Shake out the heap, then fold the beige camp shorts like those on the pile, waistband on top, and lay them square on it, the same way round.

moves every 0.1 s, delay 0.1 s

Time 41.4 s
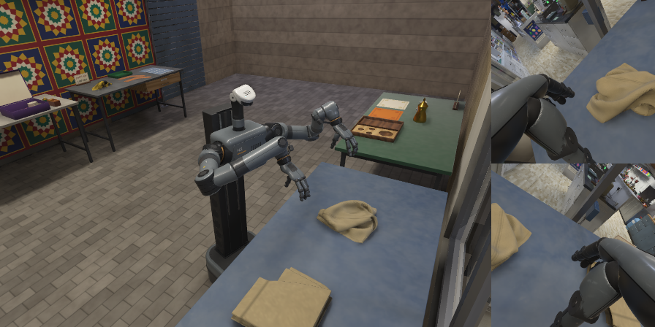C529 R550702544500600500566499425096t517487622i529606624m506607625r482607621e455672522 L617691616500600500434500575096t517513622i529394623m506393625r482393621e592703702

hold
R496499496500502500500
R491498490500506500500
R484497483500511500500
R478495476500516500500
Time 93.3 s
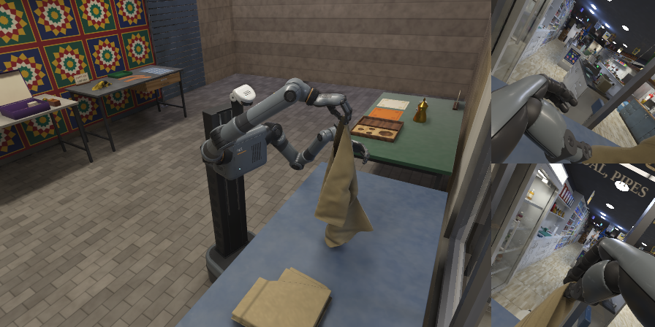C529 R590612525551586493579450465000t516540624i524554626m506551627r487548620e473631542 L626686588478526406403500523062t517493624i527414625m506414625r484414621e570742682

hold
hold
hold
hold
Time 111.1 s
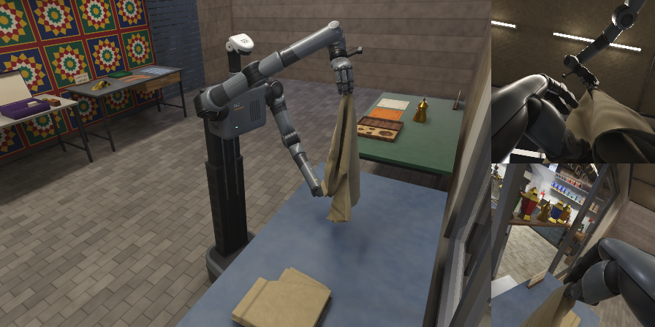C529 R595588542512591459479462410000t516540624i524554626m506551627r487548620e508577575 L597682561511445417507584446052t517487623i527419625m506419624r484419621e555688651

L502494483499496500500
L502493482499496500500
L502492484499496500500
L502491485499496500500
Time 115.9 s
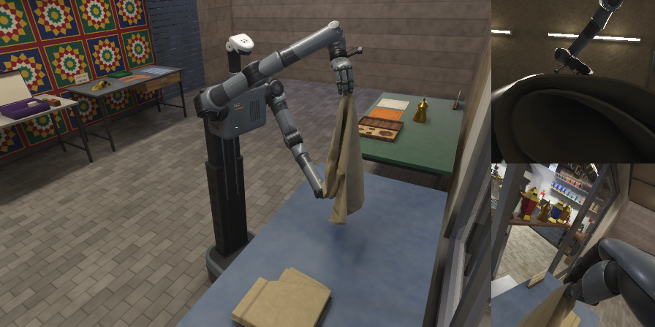C529 R595588541512591459479462410000t516540624i524554626m506551627r487548620e508577575 L600672546519443420513582445052t517487623i527419625m506419624r484419621e557683638

hold
hold
L500499499t500498500i500502499m500502500r500502500
L501498499t500495500i500505499m500505500r500505500
L501498499i500505500
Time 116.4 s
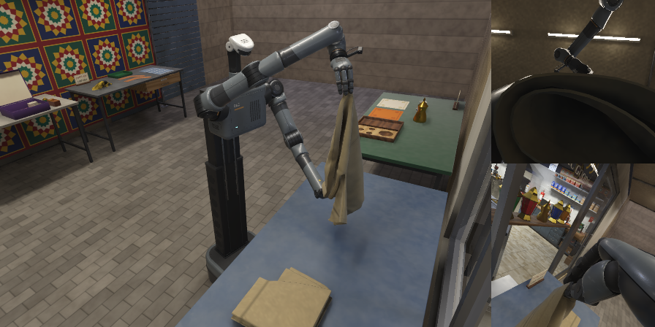C529 R595588541512591459479462410000t516540624i524554626m506551627r487548620e508577575 L600672545519443420513582445050t517487623i527420624m506420624r484420621e557682637

L501498499t500495500i500505500m500504500r500505500
L501498499t500496500i500504500m500504500r500505500
L501498499t500496500i500504500m500504500r500505500
Li500504500m500504500r500505500
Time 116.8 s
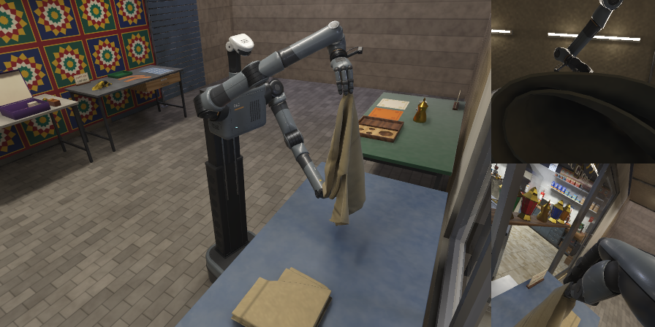C529 R595588541512591459479462410000t516540624i524554626m506551627r487548620e508577575 L601671545519443420513582445039t517481623i526426624m506426624r485426621e557682637

Lt500496500i500504500m500504500r500505500
Lt500496500i500504500m500504500r500505500
Lt500496500i500504500m500504500r500505500
Lt500496500i500504500m500504500r500505500
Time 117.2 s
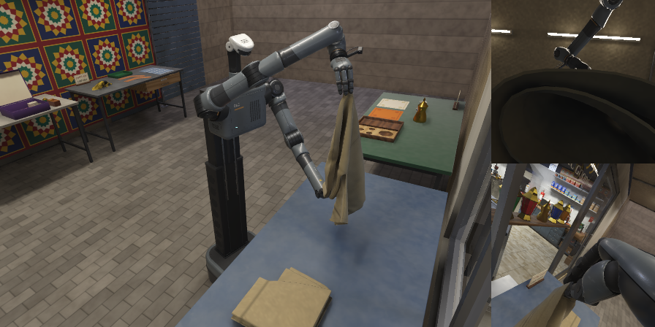C529 R595588541512591459479462410000t516540624i524554626m506551627r487548620e508577575 L601671545519443420513582445029t517477624i526431624m506431624r486433621e557682637

Lt500496500i500504500m500504500r500505500
Lt500496500i500504500m500504500r500505500
Lt500496500i500504500m500504500r500505500
Lt500495500i500504500m500504500r500505500
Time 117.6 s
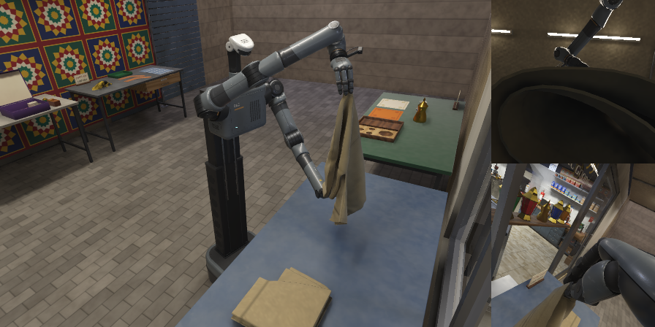C529 R595588541512591459479462410000t516540624i524554626m506551627r487548620e508577575 L601671545519443420513582445020t517473624i525436624m506436624r486439621e557682637

L499499500t500495500i500504500m500504500r500505500
Lt500495500i500504500m500504500r500505500
Lt500495500i500505500m500504500r500505500
Lt500495500i500505500m500504500r500505500
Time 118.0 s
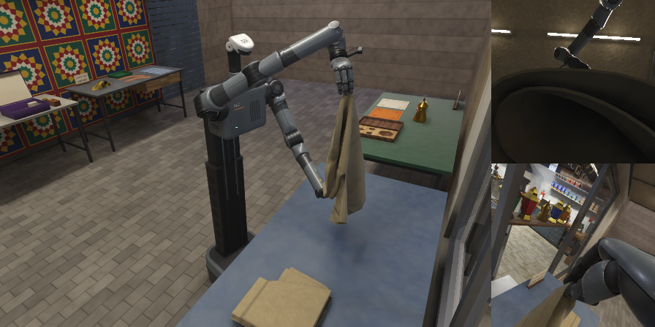C529 R595588541512591459479462410000t516540624i524554626m506551627r487548620e508577575 L601671545519443420513582445010t517467624i525441625m506441624r487445621e557682637

Lt500495500i500505500m500504500r500505500
Lt500495500i500505500m500504500r500505500
Lt500494500i499506500m500505500r500505500
Lt500494499i499506499m500505500
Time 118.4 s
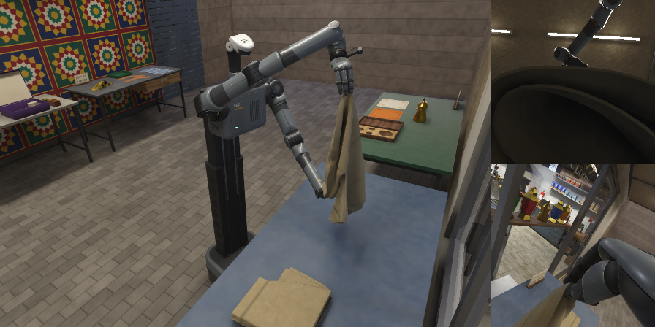C529 R595588541512591459479462410000t516540624i524554626m506551627r487548620e508577575 L601671545519443420513582445002t517463624i524444625m506445624r487450621e557682637

Lt500493499i499508498m500505500
Lt500496499m500506500
Lt501488496i499508497m500503498
Lt503473490i499515494m500507496
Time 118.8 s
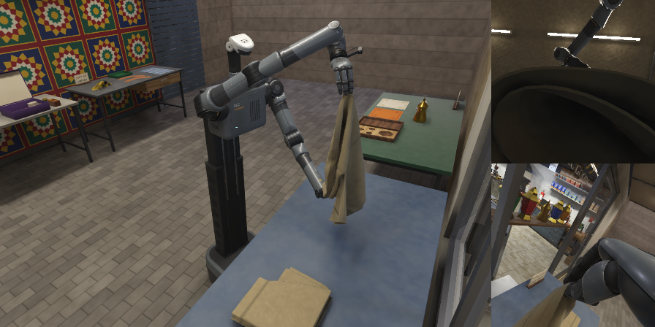C529 R595588541512591459479462410000t516540624i524554626m506551627r487548620e508577575 L601671545519443420513582445000t516464625i524447626m506449626r487452621e557682637

Lt505461482i498522490m500510494
Lt506459480i498524489m500512494
hold
Li498525488
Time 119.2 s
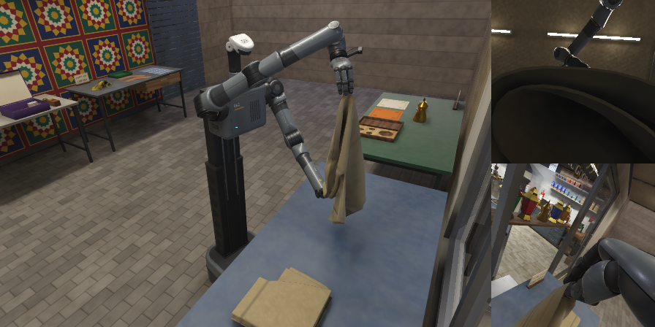C529 R595588541512591459479462410000t516540624i524554626m506551627r487548620e508577575 L601671545519443420513582445000t516461624i524446626m506448625r487452621e557682637

Lt507461479
hold
hold
hold
hold
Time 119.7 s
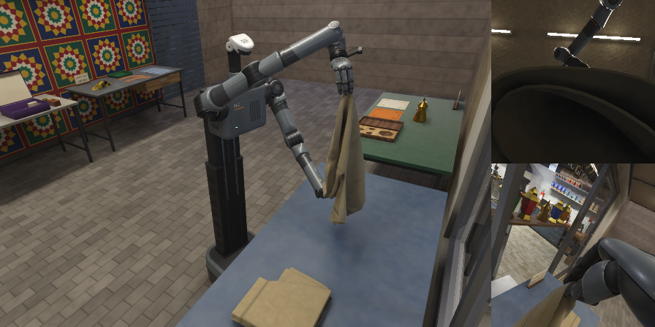C529 R595588541512591459479462410000t516540624i524554626m506551627r487548620e508577575 L601671545519443420513582445000t516461624i524446626m506448625r487452621e557682637

hold
hold
R499500500500498500500 L502500507501500500500
R499501500499496500500 L504500514502501500500
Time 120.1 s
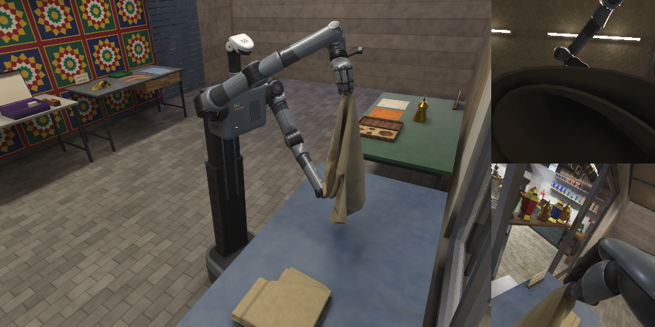C529 R595589541512591459479462410000t516540624i524554626m506551627r487548620e508577575 L601671545519443420513582445000t516461624i524446626m506448625r487452621e557682637

R498501501499494500500 L506500521503503500500
R498502502498491500500 L508498526504504501500e504512535
R498503501498490500500 L510498529505504501500e506510539
R498504500498491500500 L509498528505504501500
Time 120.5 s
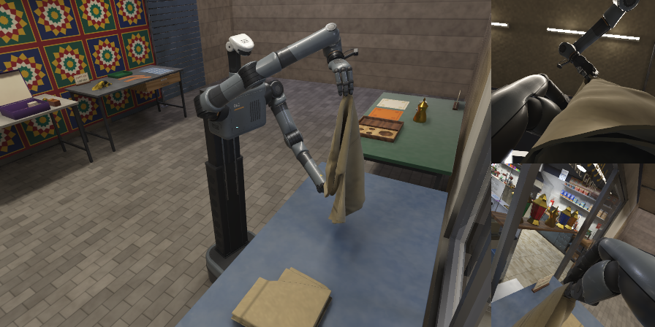C529 R595590541516590459489460409000t516540624i524554626m506551627r487548620e505576568 L604671554516448416510585449000t516461624i524447626m506448625r487452621e558686648

R499503500498491500500 L510497527506504501500
R499503500498490501500 L510494526506504500500
R499503500498490501500 L511491525507504500500
R498503500499491500500 L511488525507504501500
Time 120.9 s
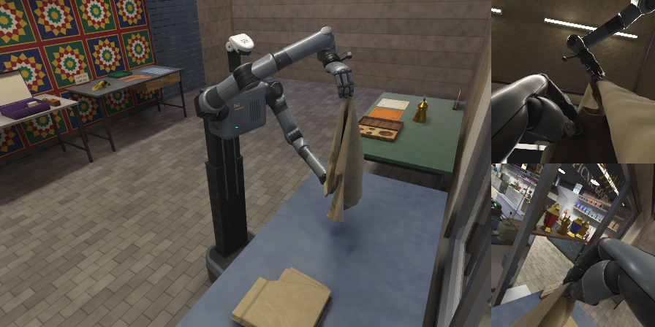C529 R595592541521589459503457410000t516540624i524554626m506551627r487548620e500576560 L609669565511456411506590457000t516461624i524447626m506448625r487452621e560689664

R498503500499491500500 L510485525507503501500
R498503500498490500500 L510484524507503501500
R499503500498490500500 L511481524507504501500
R499503500498491501500 L511480522506504501500
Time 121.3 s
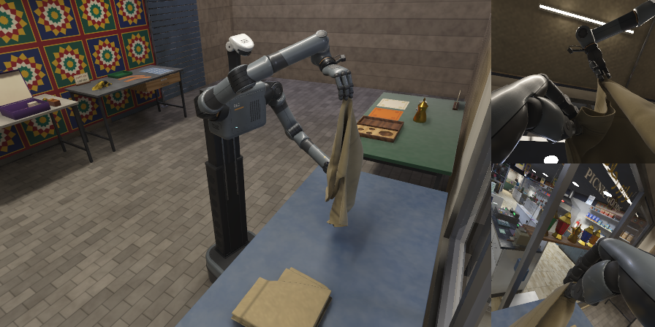C529 R595594541527587460517455413000t516540624i524554626m506551627r487548620e493576553 L614662577506468405503595468000t515461624i524447626m506448626r487452621e563687682

R499503500498492501500 L509483518505503500500
R499502500499494500500 L507488513504502500500
L504493507
hold
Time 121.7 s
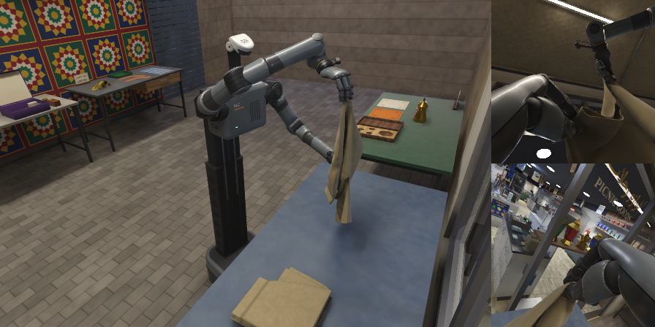C529 R595595541530587461525453415000t516540624i524554625m506551627r487548620e491577550 L618658582503474403502597474000t515461624i524447626m506448626r487452621e565684688

hold
hold
hold
hold
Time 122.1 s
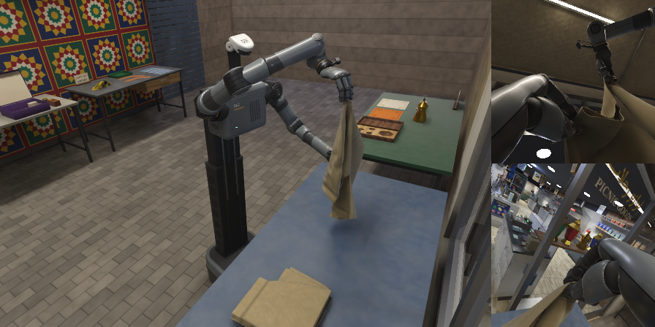C529 R595595541530587461525453415000t516540624i524554625m506551627r487548620e491577549 L618657582503474404501597474000t515461624i524447626m506448626r487452621e565684689

hold
hold
hold
hold
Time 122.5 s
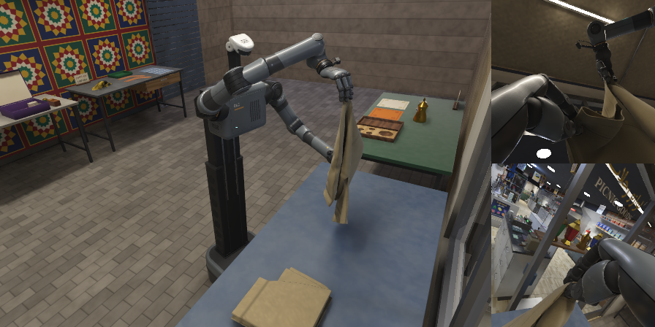C529 R595595541530587461525453415000t516540624i524554625m506551627r487548620e491577549 L618657582503474404501596474000t515461624i524447626m506448626r487452621e565684689

hold
hold
hold
hold
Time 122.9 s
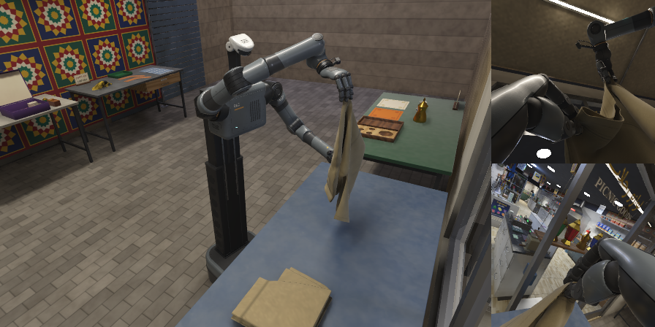C529 R595595541530587461525453415000t516540624i524554625m506551627r487548620e491577549 L618657582503474404501596474000t515461624i524447626m506448626r487452621e565684689

hold
hold
hold
hold
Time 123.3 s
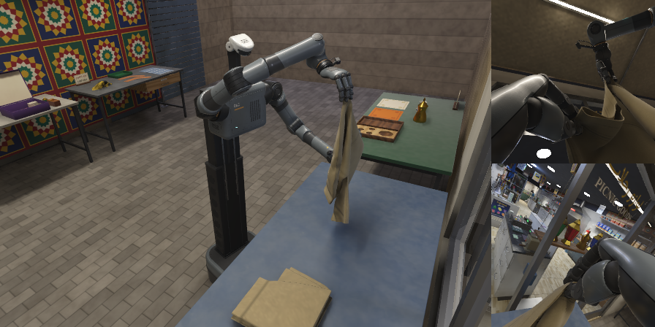C529 R595595541530587461525453415000t516540624i524554625m506551627r487548620e491577549 L618657582503474404501596474000t515461624i524447626m506448626r487452621e565684689

hold
hold
hold
hold
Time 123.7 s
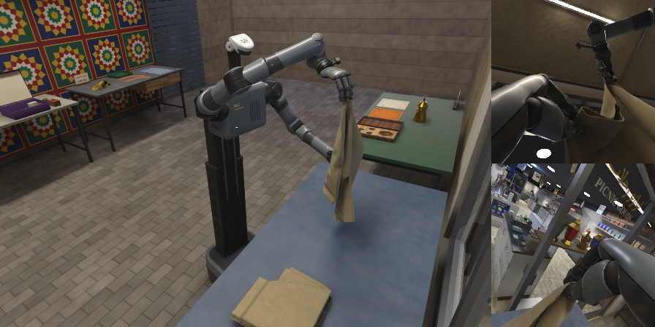C529 R595595541530587461525453415000t516540624i524554625m506551627r487548620e491577549 L618657582503474404501596474000t515461624i524447626m506448626r487452621e565684689

hold
hold
hold
hold
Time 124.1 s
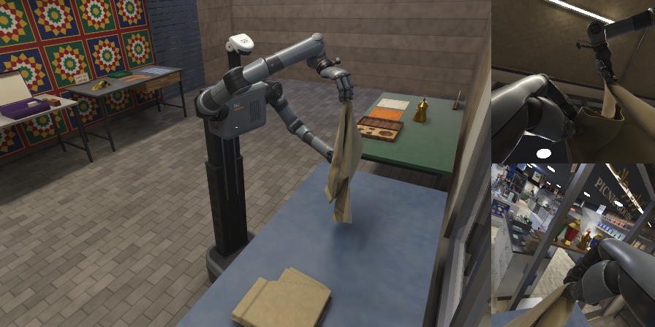C529 R595595541530587461525453415000t516540624i524554625m506551627r487548620e491577549 L618657582503474404501596474000t515461624i524447626m506448626r487452621e565684689

hold
hold
hold
hold
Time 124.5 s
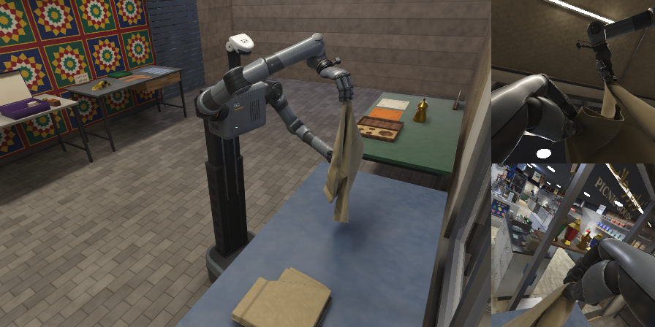C529 R595595541530587461525453415000t516540624i524554625m506551627r487548620e491577549 L618657582503474404501596474000t515461624i524447626m506448626r487452621e565684689

hold
hold
hold
hold
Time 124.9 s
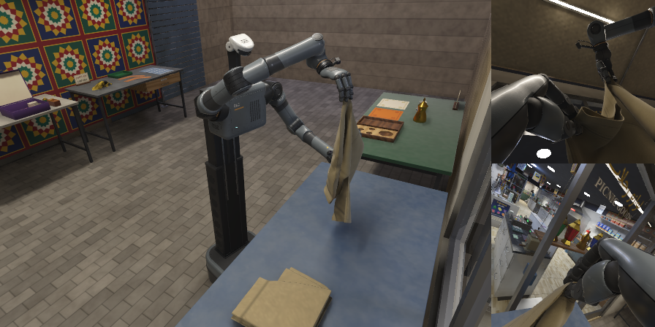C529 R595595541530587461525453415000t516540624i524554625m506551627r487548620e491577549 L618657582503474404501596474000t515461624i524447626m506448626r487452621e565684689

hold
hold
hold
hold
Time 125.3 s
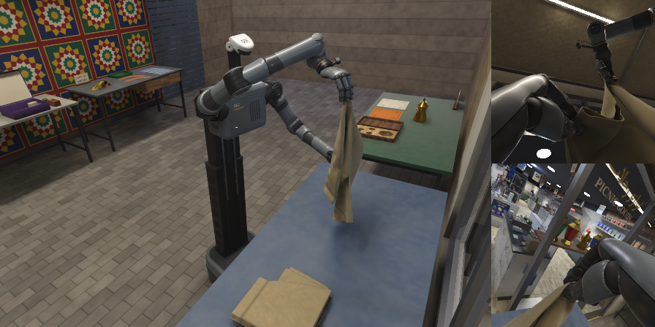C529 R595595541530587461525453415000t516540624i524554625m506551627r487548620e491577549 L618657582503474404501596474000t515461624i524447626m506448626r487452621e565684689

hold
hold
hold
R500501501500498500500 L500497503502497502500
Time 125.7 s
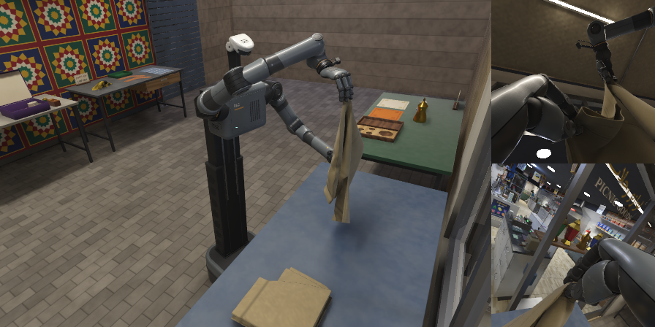C529 R595595541530587461525453415000t516540624i524554625m506551627r487548620e491577549 L618657582503474404501596474000t515461624i524447626m506448626r487452621e565684689

R500502502500497500500 L502494506504494505500
R499504503500496500500 L503491510506491508500
R499505504500494500500 L503488512507488510500
R499506504500493500500 L504487513507488512500
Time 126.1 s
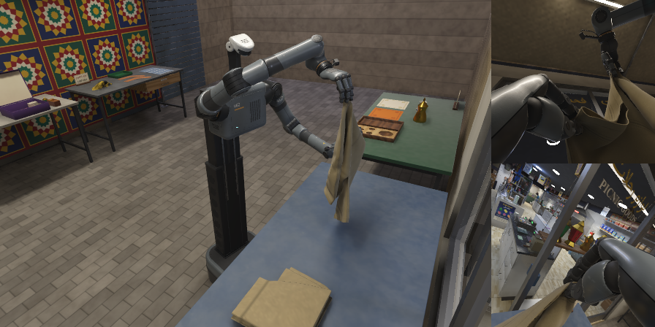C529 R595597542531587462529453416000t516540624i524554625m506551627r487548620e490577548 L620655585515481403495598481000t515461624i524447626m506448626r487452621e560685693

R499506504500493500500 L505486512507489512500
R500507503501493500500 L505487512507490512500
R501507503501493500500 L506487512507490513500
R501507503500493500500 L506487512507492513500
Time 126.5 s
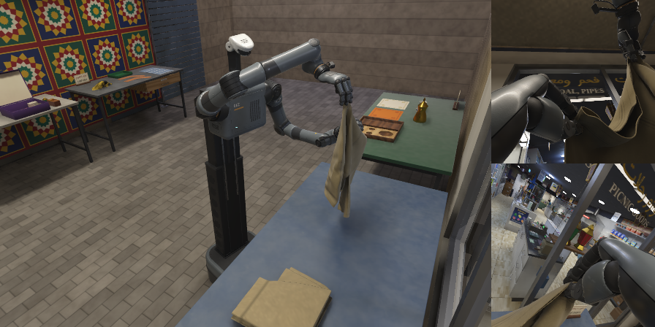C529 R595600544535588467538454420000t516540624i524554625m506551627r487548620e487579545 L623650590533497406480597490000t515461624i524447626m506448625r487452621e548688698

R501507504500493500500 L506487513506494513500
R500507504501494500500 L507487513506495513500
R500507504501494500500 L507487513506496513500
R501507503500493500500 L507487513506497512500
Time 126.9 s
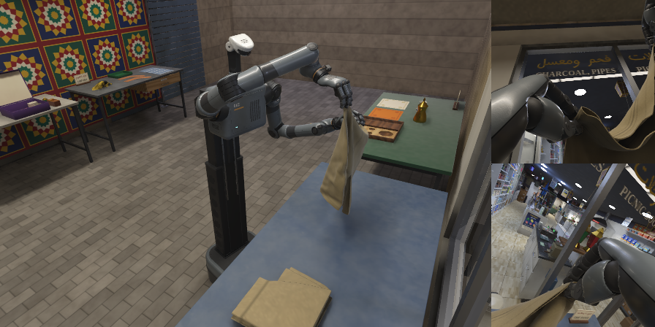C529 R596603546538588471546455424000t516540624i524554625m506551627r487548620e485581542 L626645596540513409462592497000t515461624i524447626m506448625r487452621e538691695

R501507503500493500500 L508487513506498512500
R501507503501493500500 L508486512507499512500
R501507504501493500500 L508486513506501512500
R500507504500494500500 L509486513506502512500
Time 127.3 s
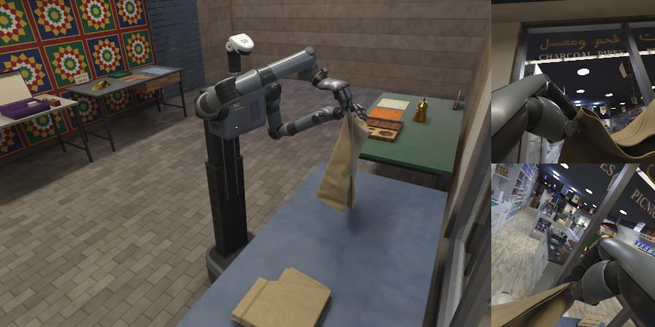C529 R597607547540588475554455429000t516540624i524554625m506551627r487548620e483583539 L630640601537529412446584505000t515461624i524447626m506448625r487452621e538692692

R500506504500494500500 L509487513506503511500
R501506504500493500500 L508486513506504510500e529485520
R501507503500493500500m500485491 L509486514507505510500e530480524
R500507503501493500500 L509486513507506509500e530473528
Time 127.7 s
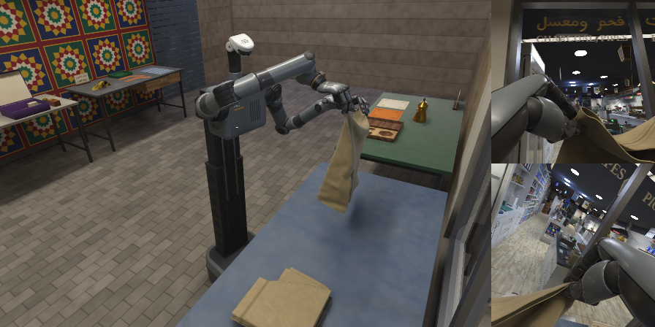C529 R597610549542588479561455434000t516540624i524553625m506551627r487548620e481585537 L634635607527542413434573515000t515461624i524447626m506448626r487452621e549687699

R500507503501493500500 L509486513507507508500t507461480e529469530
R501507503500493500500 L509487513507508508500e526467527
R501507504500493500500 L509486513507509507500m500513493
R501507504501494501500 L509486513508510506500
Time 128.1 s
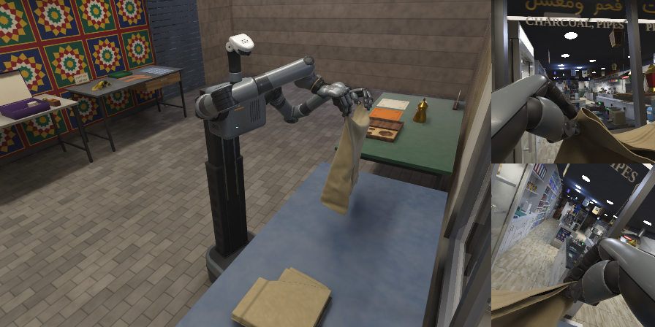C529 R598613550544588484567456441000t516540624i524554625m506552627r487548620e479588535 L638630612511554417428562531000t515461624i524447626m506447626r487452621e562675710

R500507503501494501500 L509487512508510505500
R500506503500493500500 L509486512508510505500
R500507503500493500500 L509486511509511504500
R501507503501493500500 L508486511509512502500
